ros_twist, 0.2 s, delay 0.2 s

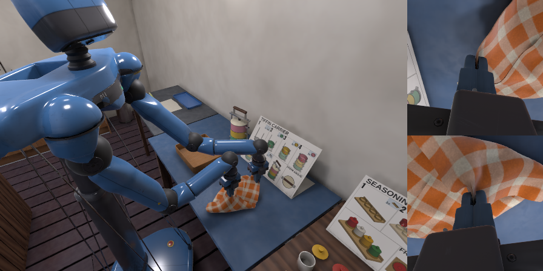R 494 45 907, 2 1 -100, -86 -52 -2, 4. L 646 128 905, 2 2 -100, -94 -33 -2, 2. Base. Camera 403 -655 1749, -2 82 -57, 100 -1 -6

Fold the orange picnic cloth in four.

right_twist: {linear: {x: 0.009, y: 0.001, z: 0.115}, angular: {x: 0.07, y: -0.25, z: 1.19}}
right_gripper: {position: 0.006}
left_twist: {linear: {x: -0.002, y: 0.008, z: 0.114}, angular: {x: 0.13, y: -0.24, z: 0.08}}
left_gripper: {position: 0.000}
cmd_vel: {linear: {x: 0.000, y: 0.000}, angular: {z: 0.00}}
